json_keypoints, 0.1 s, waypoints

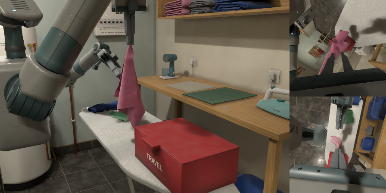R 475 -28 1317, 5 10 -99, 100 1 5, 2. L 477 103 1154, 3 -91 -42, 69 32 -65, 28. Base. Camera 37 -1008 1369, 44 86 -25, 89 -46 -2
{"right": {"points": [469.4, -40.0, 1436.1, 464.4, -28.4, 1316.3, 486.3, -28.3, 1317.4]}, "left": {"points": [473.5, 211.4, 1204.5, 493.5, 110.3, 1138.4, 460.6, 94.8, 1169.5]}, "base": [0.0, 0.0, 0.000]}

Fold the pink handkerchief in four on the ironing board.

{"right": {"points": [469.2, -40.9, 1436.2, 463.8, -28.5, 1316.4, 486.7, -28.4, 1317.5]}, "left": {"points": [474.0, 217.4, 1205.3, 491.0, 117.2, 1137.2, 463.3, 100.1, 1172.2]}, "base": [0.1, 0.2, 0.000]}
